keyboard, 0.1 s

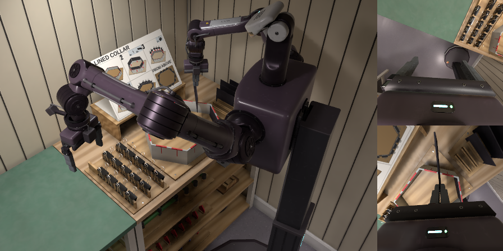R 34 1100 1539, 0 100 0, 100 0 7, 2. L -305 847 819, 0 100 0, 49 0 87, 110. Base. Camera 1313, 0 67 75, 100 0 0

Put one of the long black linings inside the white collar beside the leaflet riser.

R> a25 f1 s10 e8 x2
